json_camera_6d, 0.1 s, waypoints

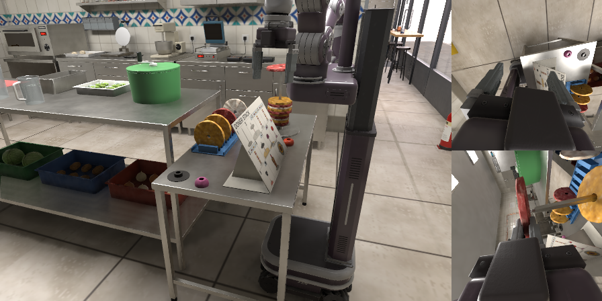R 364 -449 1608, -100 9 3, 9 91 41, 15. L 127 -202 822, -3 94 33, -75 -25 62, 94. Base. Camera 1328, -3 -91 -41
{"right": {"position": [0.364, -0.449, 1.608], "rotation": [-0.007, -0.408, 0.913, 0.090, 0.909, 0.407], "gripper": 0.015}, "left": {"position": [0.127, -0.202, 0.822], "rotation": [-0.666, 0.229, -0.710, -0.746, -0.246, 0.619], "gripper": 0.094}, "base": [0.000, 0.000, 0.000]}

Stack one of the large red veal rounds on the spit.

{"right": {"position": [0.365, -0.404, 1.629], "rotation": [-0.007, -0.407, 0.913, 0.084, 0.910, 0.406], "gripper": 0.000}, "left": {"position": [0.127, -0.203, 0.822], "rotation": [-0.666, 0.231, -0.710, -0.746, -0.245, 0.620], "gripper": 0.094}, "base": [0.000, 0.000, 0.000]}
